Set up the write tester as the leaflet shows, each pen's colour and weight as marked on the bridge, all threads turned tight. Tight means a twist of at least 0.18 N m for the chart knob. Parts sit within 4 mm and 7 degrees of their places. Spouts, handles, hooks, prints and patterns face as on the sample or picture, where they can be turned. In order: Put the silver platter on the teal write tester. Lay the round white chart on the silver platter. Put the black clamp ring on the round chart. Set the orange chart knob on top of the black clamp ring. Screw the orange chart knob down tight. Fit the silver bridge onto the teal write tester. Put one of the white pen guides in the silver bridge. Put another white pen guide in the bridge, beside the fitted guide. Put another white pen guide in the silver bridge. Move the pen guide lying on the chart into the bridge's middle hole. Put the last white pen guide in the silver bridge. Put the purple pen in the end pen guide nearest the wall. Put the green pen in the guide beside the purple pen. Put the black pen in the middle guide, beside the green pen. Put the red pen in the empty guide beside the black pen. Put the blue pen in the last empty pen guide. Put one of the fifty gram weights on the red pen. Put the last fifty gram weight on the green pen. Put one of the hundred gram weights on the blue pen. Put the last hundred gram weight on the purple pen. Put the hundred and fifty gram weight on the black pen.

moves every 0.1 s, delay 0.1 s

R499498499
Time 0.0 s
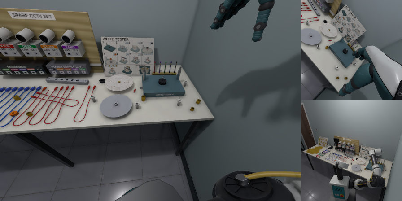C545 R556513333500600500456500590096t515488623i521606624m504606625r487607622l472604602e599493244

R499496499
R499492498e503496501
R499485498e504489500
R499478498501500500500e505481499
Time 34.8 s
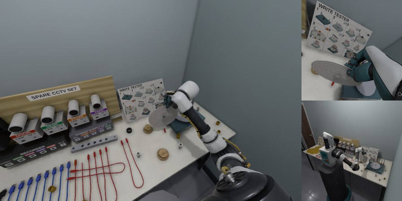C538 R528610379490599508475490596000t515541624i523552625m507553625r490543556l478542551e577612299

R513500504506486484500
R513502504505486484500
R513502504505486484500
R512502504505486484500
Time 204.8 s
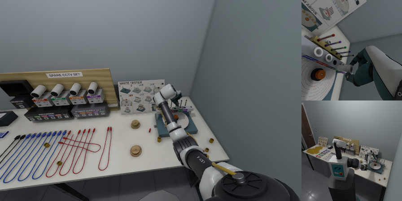C538 R551629408554584497511497599011t515530624i515565625m506545563r490542556l478542551e537613312

R497507512497496491500
R499508503498497494500
hold
hold
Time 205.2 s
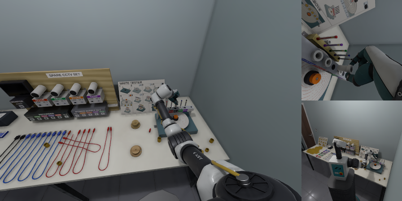C538 R551631412562579496506501600011t515530624i515565625m506545563r490542556l478542551e534610314

R499498498501500500500
hold
hold
hold
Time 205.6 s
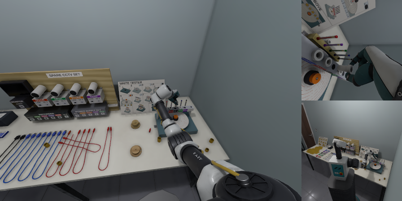C538 R551631412562579496506500600011t515530624i515565625m506545563r490542556l478542551e534611314

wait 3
R501498497
hold
hold
R500497498
hold
hold
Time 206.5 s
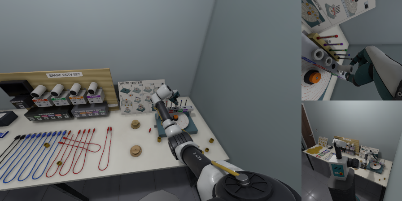C538 R551631411562579496506500600011t515530624i515565625m506545563r490542556l478542551e534611313

R498504498501500501500
R497509498
R497511498501500501500
R498508499
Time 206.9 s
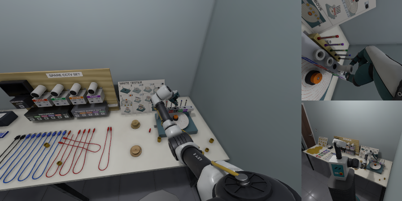C538 R551634411561579497506499600011t515530624i515565625m506545563r490542556l478542551e534612312

R499506499
R500504499
R500502499
hold
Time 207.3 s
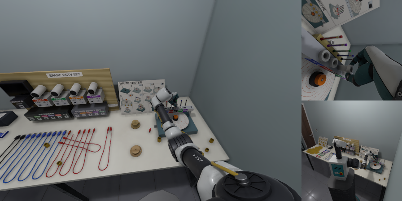C538 R550636411561579497506499600011t515530624i515565625m506545563r490542556l478542551e534613312

hold
hold
R499501498
R499506498
R500511498
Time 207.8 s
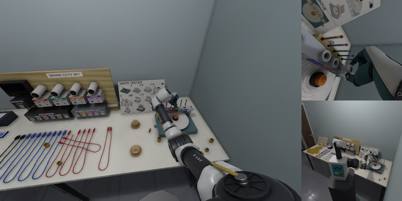C538 R550637411561579497506499600011t515530624i515565625m506545563r490542556l478542551e534613312

R500514498
R500512498
R500508498
R500503499t500509498i502491498r500501500
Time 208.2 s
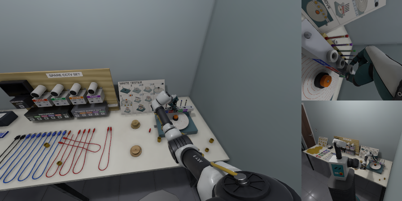C538 R550643411561579497506499600010t515530624i515565625m506545563r490542556l478542551e534614311

Rt499505499i501494499l500500501
Rt500504499i501496499m500500502r500500501l501499502
Rr500499502
Rm500499503r500499502l501499502
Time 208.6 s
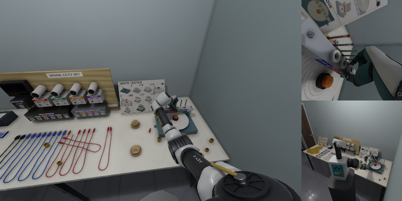C538 R551644411561579497506499600011t515529624i515566625m506545564r490543557l478541552e534614311

Rt500502500i500497500m500500501r500500501l500500501
Rt500500501i500499500m500500498r500501499l500501499
Rt500498500i500502500m500500498
Rt500496500i500504500m500500498
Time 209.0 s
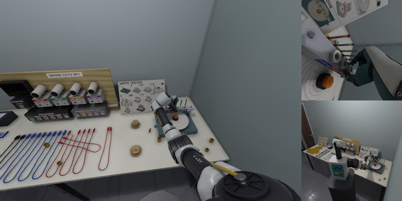C538 R550644411561580497506499600013t515528625i515567625m506545564r490543558l478541552e534614311

Rr500500499
Rt500496500i500502500m500500502r500499501l500499501
Rm500499506l500498503
Rm500498507r500497504l500499503
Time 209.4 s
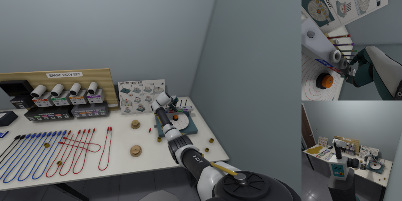C538 R550644411561579497506499600018t515524625i515570625m506544564r490542557l478541552e534614311

Rm500499507r500499506l501499506
Rm500500505r500500504
Rr500500504l501499504
Rm500500502
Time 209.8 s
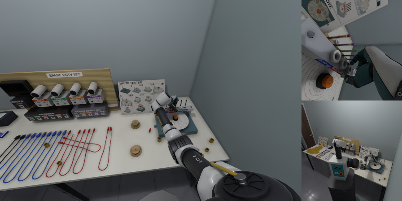C538 R551644411561579497506499600018t514523625i515570625m507543573r490541563l479539558e534614311

R497494499t501498500i500501500m500501502r500500502
R493489499500498501500r500500502
R491484498499495503500
R493484498496490506500
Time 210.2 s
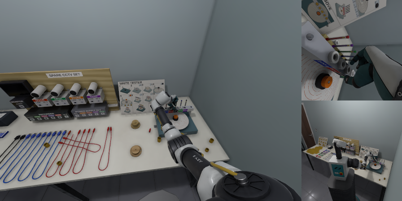C538 R549641411560580498504499600021t515522625i515572625m507544574r490540566l479539559e534614311

R499486497494486509500
R505487498494484510500
R508488497494483510500
R509489497494483510500
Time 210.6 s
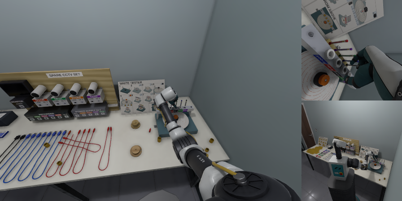C538 R549637411550587503484506598021t515521625i515572625m507544574r490540566l479539559e542614311

R510488497494483510500
R510489497494484510500
R509489497494485510500
R508490497495486509500
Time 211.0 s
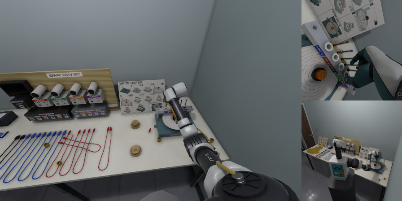C538 R552634411537593505462510592021t515521625i515572625m507544574r490540566l479539559e554611312

R506491498496489507500
R505493498497492505500
R502495498498495504500
hold
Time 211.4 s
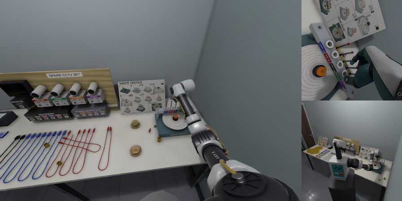C538 R554632410530595505450511586021t515521625i515572625m507544574r490540566l479539559e560607313

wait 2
R500498499
hold
Re501502503
Re501506504
Re502509505
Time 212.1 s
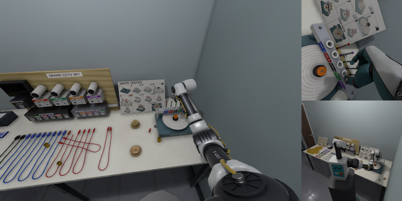C538 R554631410529596505450511586021t515521625i515572625m507544574r490540566l479539559e561607314

R500496499e502510505
Re502510506
Re502512507
Re502514508
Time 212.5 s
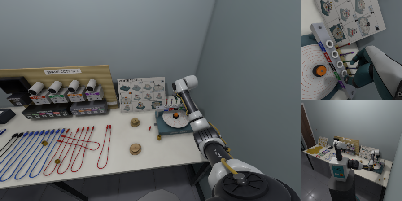C539 R555624410529596505450511586021t515521625i515572625m507544574r490540566l479539559e562605315

R499497498e502515508
Re501515509
Re501514509
Re501514510
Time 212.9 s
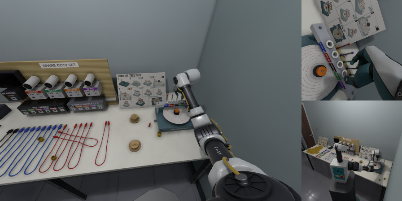C540 R556615408529596505450511586021t515521625i515572625m507544574r490540566l479539559e563602316

Re501514510
Re500514510
Re500514510
Re500513510
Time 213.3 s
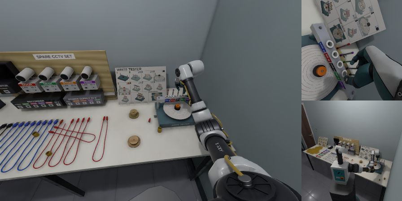C541 R557605405529596505450511586021t515521625i515572625m507544574r490540566l479539559e564598317

Re499513510
Re499512510
R499498498e499510509
R499499498e499508507
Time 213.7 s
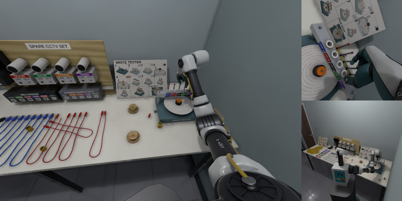C542 R559596402529596505450511586021t515521625i515572625m507544574r490540566l479539559e566594318

Re499506505
hold
R500499499e500503503
hold
